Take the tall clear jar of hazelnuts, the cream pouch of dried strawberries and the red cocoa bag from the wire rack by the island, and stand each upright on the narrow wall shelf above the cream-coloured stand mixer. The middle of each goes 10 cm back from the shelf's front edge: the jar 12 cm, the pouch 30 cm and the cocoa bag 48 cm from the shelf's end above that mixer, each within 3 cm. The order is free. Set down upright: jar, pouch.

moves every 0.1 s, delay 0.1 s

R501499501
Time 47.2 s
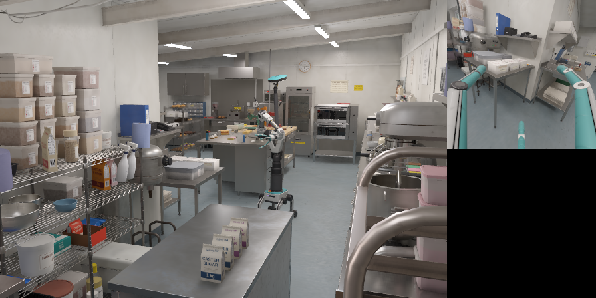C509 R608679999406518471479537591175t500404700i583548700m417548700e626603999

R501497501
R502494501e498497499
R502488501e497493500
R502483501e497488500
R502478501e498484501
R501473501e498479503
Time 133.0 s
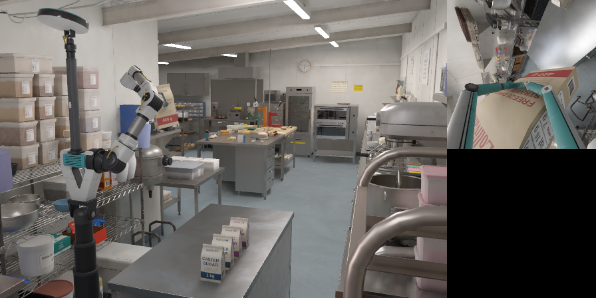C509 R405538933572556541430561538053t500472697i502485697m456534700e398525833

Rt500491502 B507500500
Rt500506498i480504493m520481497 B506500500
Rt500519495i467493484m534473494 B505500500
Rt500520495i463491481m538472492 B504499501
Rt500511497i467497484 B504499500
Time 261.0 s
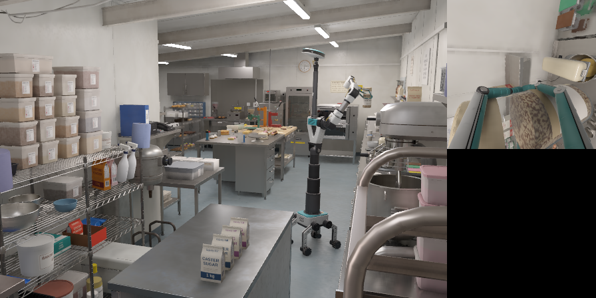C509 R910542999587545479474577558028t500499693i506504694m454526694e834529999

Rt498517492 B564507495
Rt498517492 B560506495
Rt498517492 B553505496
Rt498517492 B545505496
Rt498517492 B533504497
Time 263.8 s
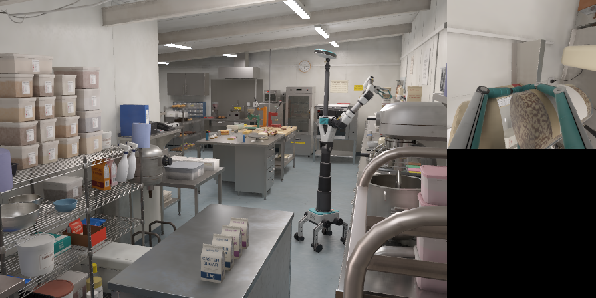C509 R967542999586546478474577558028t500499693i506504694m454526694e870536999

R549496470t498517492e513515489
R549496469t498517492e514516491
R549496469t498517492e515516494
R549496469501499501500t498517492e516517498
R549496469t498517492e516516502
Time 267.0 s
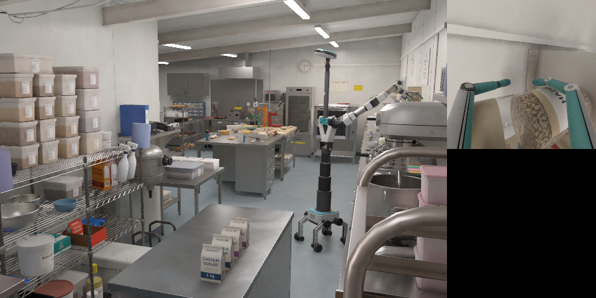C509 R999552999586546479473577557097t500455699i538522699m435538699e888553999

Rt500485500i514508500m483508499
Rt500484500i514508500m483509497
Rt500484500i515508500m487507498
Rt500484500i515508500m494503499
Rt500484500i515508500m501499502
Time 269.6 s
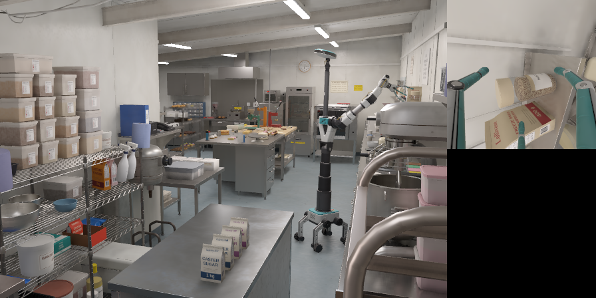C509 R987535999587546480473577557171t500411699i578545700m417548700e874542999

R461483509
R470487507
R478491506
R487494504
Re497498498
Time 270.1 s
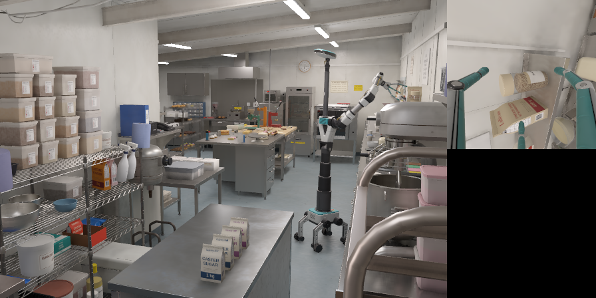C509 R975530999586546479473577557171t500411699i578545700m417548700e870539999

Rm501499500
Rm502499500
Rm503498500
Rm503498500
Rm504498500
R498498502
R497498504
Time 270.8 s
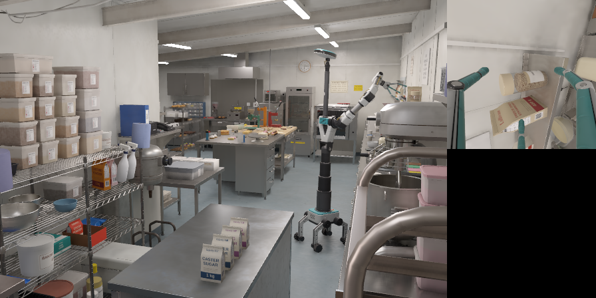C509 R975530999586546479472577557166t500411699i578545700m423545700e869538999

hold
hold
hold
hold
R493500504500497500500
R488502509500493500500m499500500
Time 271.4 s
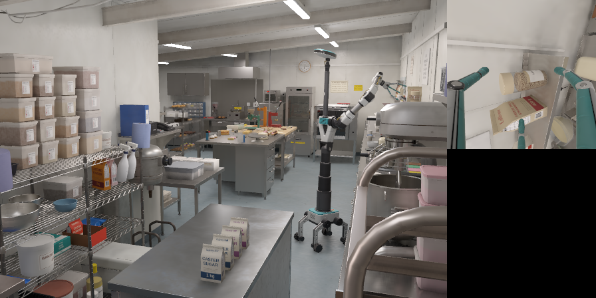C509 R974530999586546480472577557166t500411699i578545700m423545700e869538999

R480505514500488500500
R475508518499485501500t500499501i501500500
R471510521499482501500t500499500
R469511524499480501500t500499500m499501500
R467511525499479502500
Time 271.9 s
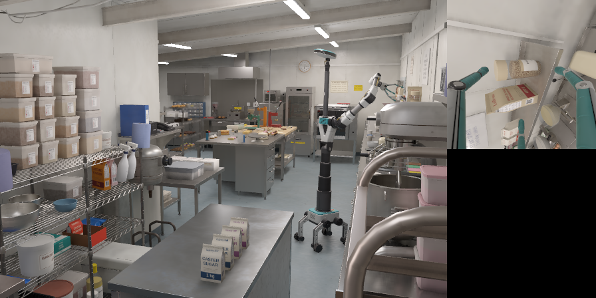C509 R964535999588547502458578547169t500410700i579545700m421545700e868543999

R467511525499478502500t500499500i501501500
R467511526499478502500e500518476
R468512526500478502500t500499500m499500500
R468512526500478502500
R468512526499478502500t500499500
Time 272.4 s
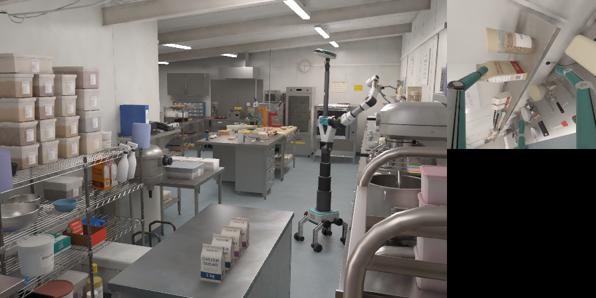C509 R951540999583549526445577532171t500408699i580546700m420546700e869549999

R469512526499478501500
R469512526499479501500t500499500i501501500m499501500
R469512526500479502500
R469511526499478502500t500499500
R469512527499478502500e506517490
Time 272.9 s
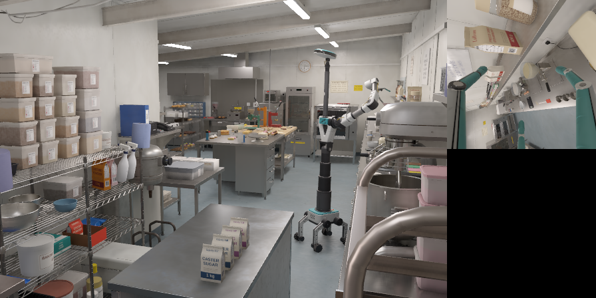C509 R938546999570551550436576512174t500407699i581547699m419547700e871556999

R470512527499478501500t500499500i501500500
R469512527500478501500
R470511527500478501500t500499500m499501500
R470512527500478502500
R471512527499478502500i501501500
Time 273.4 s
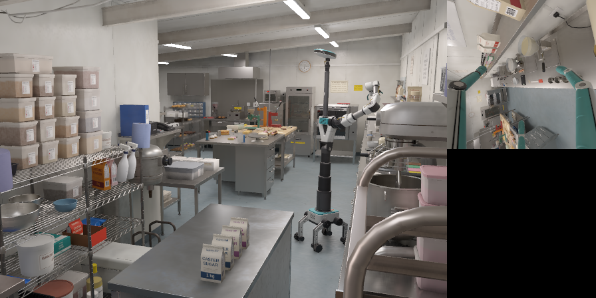C509 R924551999549553569434575490175t500405699i582547699m418548700e875562999

R470512528499478502500
R470512528499478501500t500499500m499500500
R470512528500478501500
R471512528500479501500e512511508
R473510526500481502500
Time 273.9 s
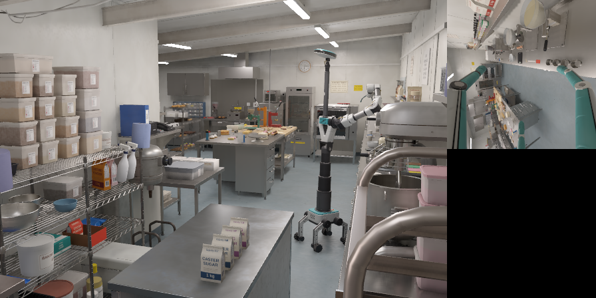C509 R909558999522555581441573466175t500404699i583548699m417548700e881566999

R476509523499483501500
R481507518499486501500
R486505513500490501500
R491502507
hold
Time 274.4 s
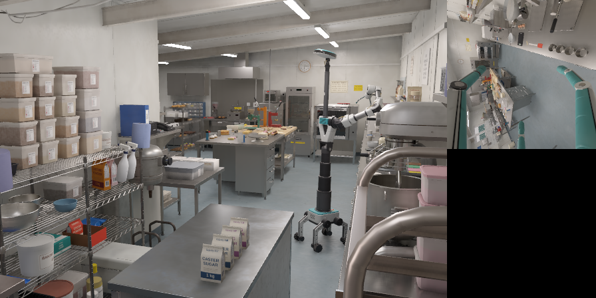C509 R903561999508556583445572457175t500404699i583548699m417548700e885568999

R497499501500499500500
R498499501
hold
hold
B497500500
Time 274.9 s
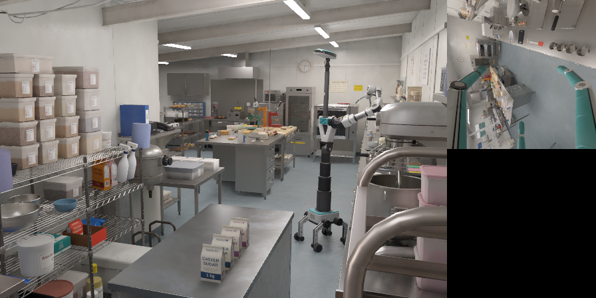C509 R902561999507556583446572456175t500404699i583548699m417548700e885568999

B491500501
B484499502
B478498502
B472498503
B466498504
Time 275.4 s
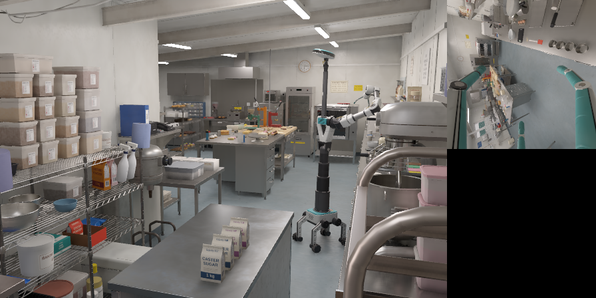C509 R894561999506556583446572456175t500404699i583548699m417548700e878568999

B461498504
B455498505
B450497505
B445497506
B441496506
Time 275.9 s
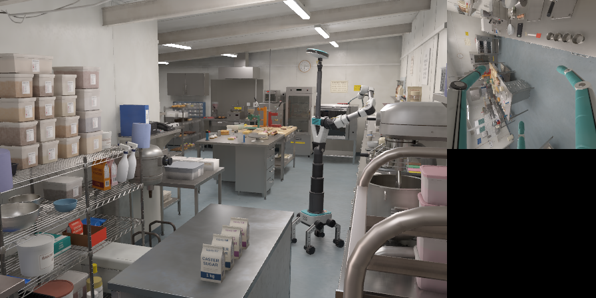C509 R872561999505556583447572455175t500404699i583548699m417548700e858568999

B437496507
B434496507
B431496508
B428496508
B426495508
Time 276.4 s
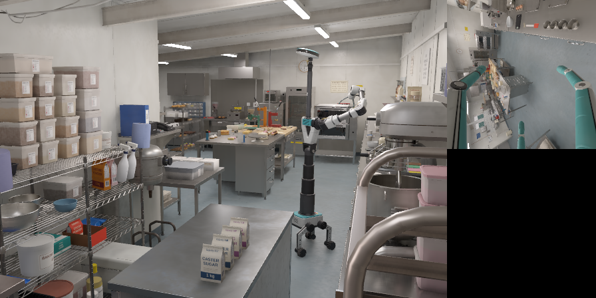C509 R840561999502556583448572453175t500404699i583548699m417548700e830568999

B425495508
B425495508
B425496508
B425496508
B426495508
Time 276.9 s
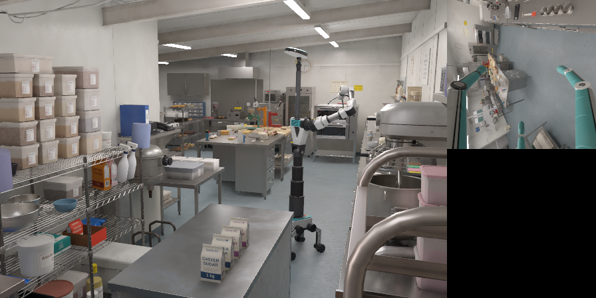C509 R805561999500556583449572452175t500404699i583548699m417548700e799568999

B427495507
B429496507
B432496507
B435496507
B439496507
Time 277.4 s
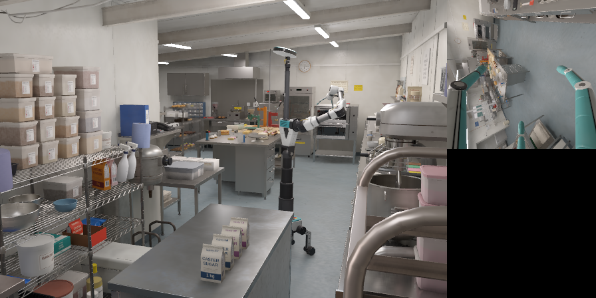C509 R773561999498556583451572451175t500404699i583548699m417548700e770568999

B443497506
B447497506
B452497505
B458497505
B463498504
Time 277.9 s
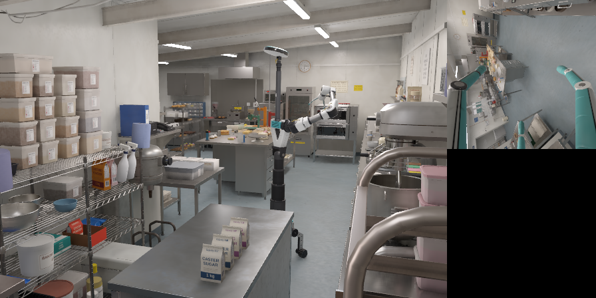C509 R749561999496556583452572450175t500404699i583548699m417548700e749568999

B468498503
B475499502
B481499502
B487499502
hold
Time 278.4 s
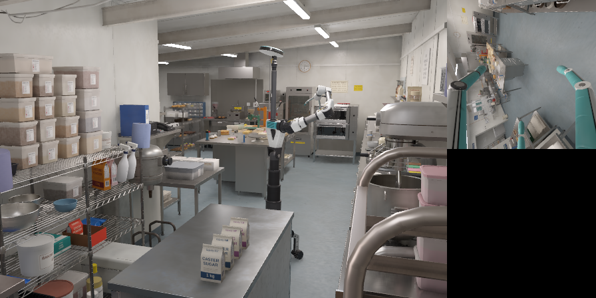C509 R738561999495556583452572449175t500404699i583548699m417548700e740568999

hold
hold
hold
hold
hold
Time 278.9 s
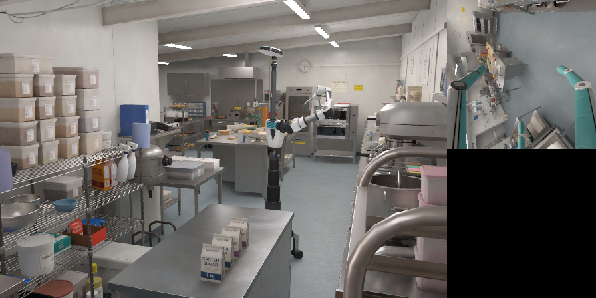C509 R738561999495556583452572449175t500404699i583548699m417548700e740568999

hold
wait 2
B496500500
B491499501
B484499502
B479499502
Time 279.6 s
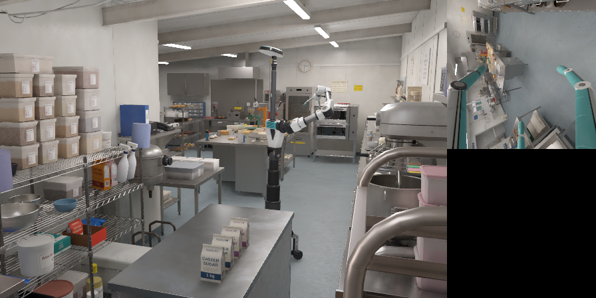C509 R737561999495556583452572449175t500404699i583548699m417548700e737568999

B473499503
B467498503
B461497504
B457497504
B452497505
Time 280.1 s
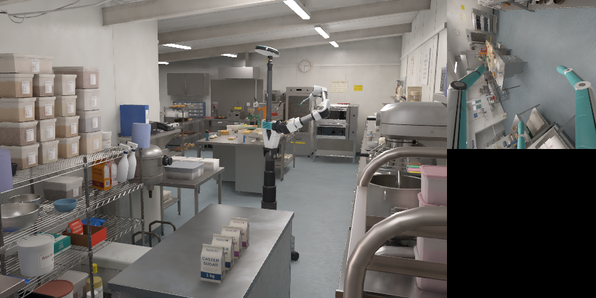C509 R722561999494556583453572448175t500404699i583548699m417548700e724568999

B447497505
B443496506
B439496506
B436495507
B433495507
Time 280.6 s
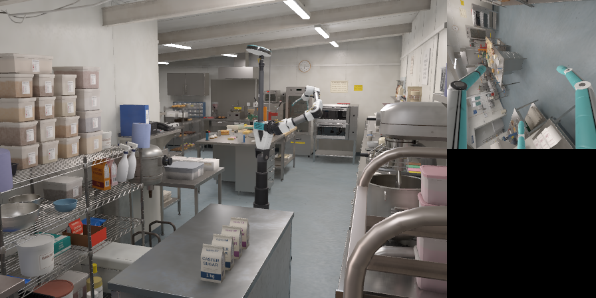C509 R698561999492556583454572448175t500404699i583548699m417548700e701568999

B430495507
B428495507
B426495507
B425495508
B424495508
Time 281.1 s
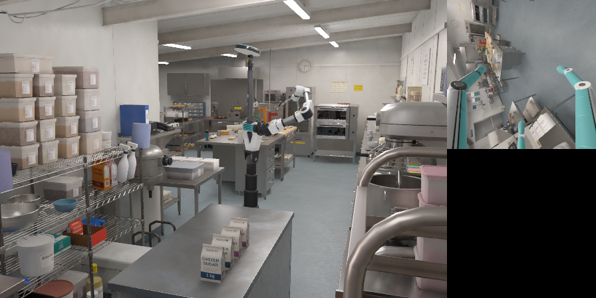C509 R667561999490556583455572446175t500404699i583548699m417548700e673568999

B424495508
B424495507
B425495507
B426495508
B427495508
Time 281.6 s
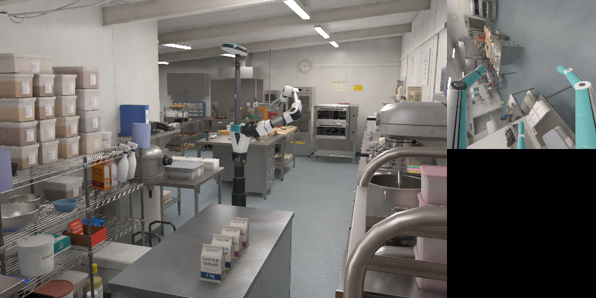C509 R634561999488556582457572445175t500404699i583548699m417548700e645568999

B429495507
B432495507
B435495506
B438496506
B442496506
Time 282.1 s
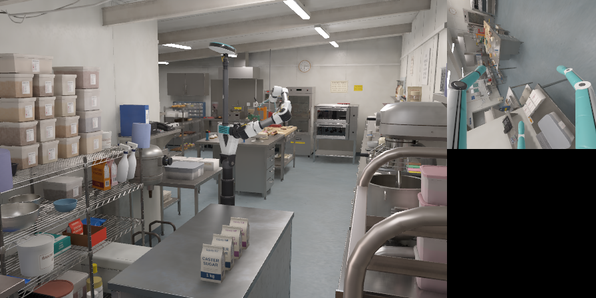C509 R604561999486556582458572444175t500404699i583548699m417548700e621568999

B447497506
B451497505
B455497504
B460497504
B466498503
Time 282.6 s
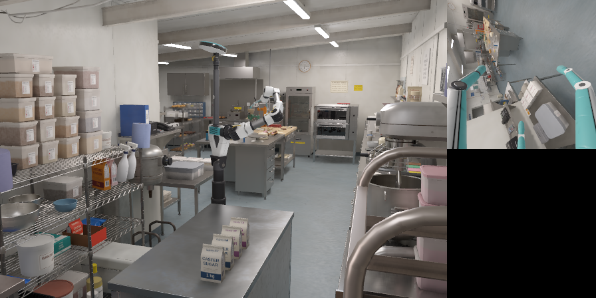C509 R585561999484556582459572443175t500404699i583548699m417548700e603568999

B472498503
B477498502
B483499502
B489499501
hold
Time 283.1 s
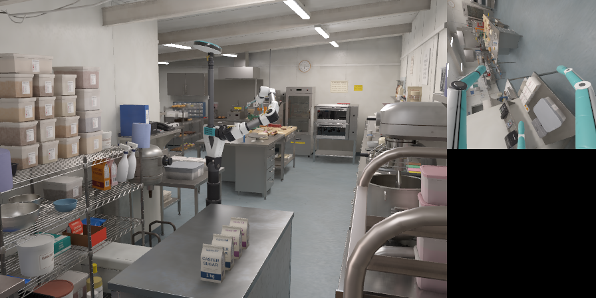C509 R576561999484556582460572443175t500404699i583548699m417548700e596568999

hold
hold
hold
hold
hold
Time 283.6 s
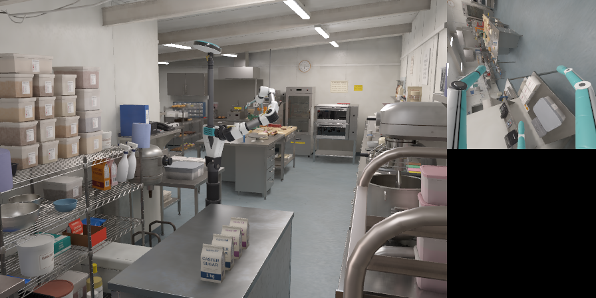C509 R575561999484556581460572443175t500404699i583548699m417548700e596568999

hold
hold
B496501504
B486502513
B474504523
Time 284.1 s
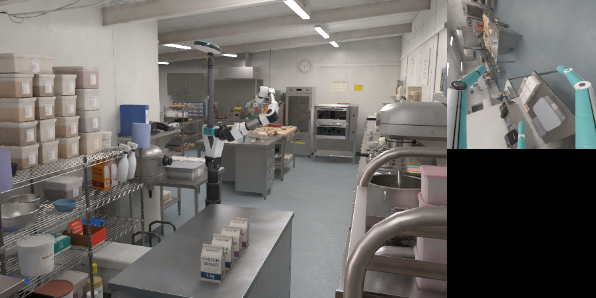C509 R573561999482556581461572442175t500404699i583548699m417548700e595568999

B463505533
B454506543
B445507551
B439507556
B434507560
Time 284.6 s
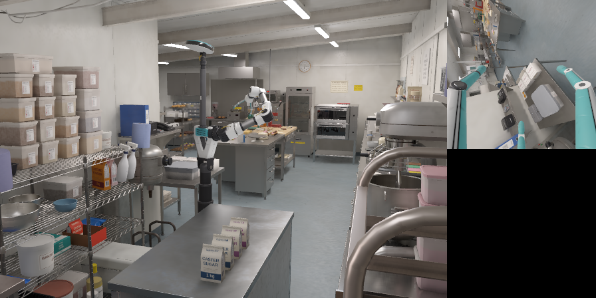C509 R538561999469556577471572437175t500404699i583548699m417548700e582568999

B432507562
B433508561
B436507559
B440507555
B446506549
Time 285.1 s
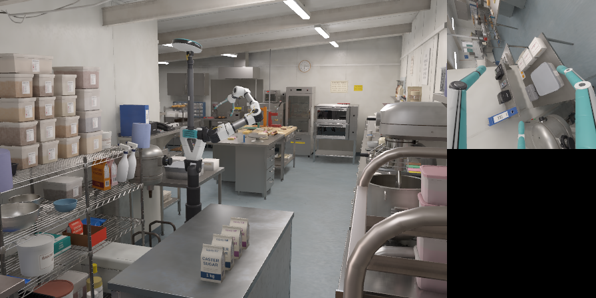C509 R493561999454556569485572432175t500404699i583548699m417548700e564568999

B455506541
B465505532
B477504522
B489502511
B495500503
